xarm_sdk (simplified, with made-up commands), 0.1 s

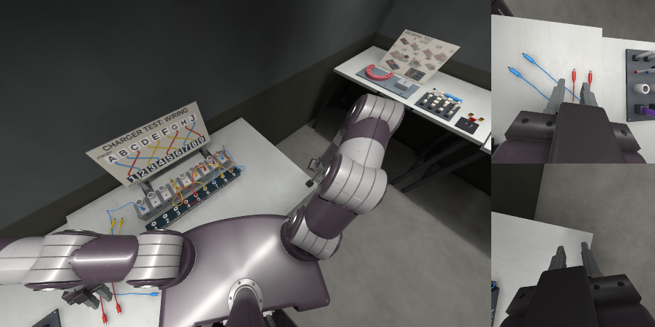R 365 -421 183, 37 -28 -89, -61 -80 0, 32. L -12 530 115, -52 -14 -84, -36 93 7, 32. Base. Camera 8 -10 909, 52 -8 -85, -15 -99 0
right.set_servo_cartesian([364.7, -420.9, 183.2, 180.0, -27.6, -37.2])
right.set_gripper_position(291)
left.set_servo_cartesian([-12.0, 530.3, 115.1, 175.1, -32.5, -156.0])
left.set_gripper_position(289)
base.move(0.0, 0.0, 0.0)

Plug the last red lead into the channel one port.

right.set_servo_cartesian([365.0, -420.7, 183.2, 179.9, -27.7, -37.2])
left.set_servo_cartesian([-40.9, 538.9, 85.9, 179.0, -43.9, -151.4])
